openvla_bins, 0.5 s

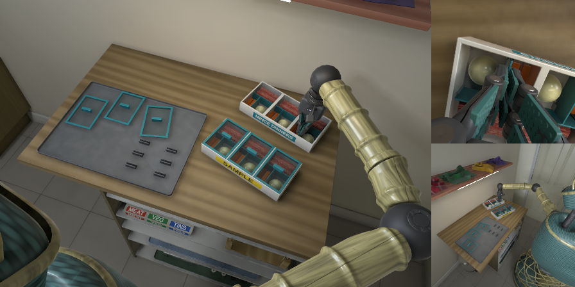R 313 -57 1163, -6 58 81, -78 -54 32, 2. Base. Camera 954, 5 -58 -82

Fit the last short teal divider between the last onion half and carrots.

128 134 135 128 128 128 0 128 128 128
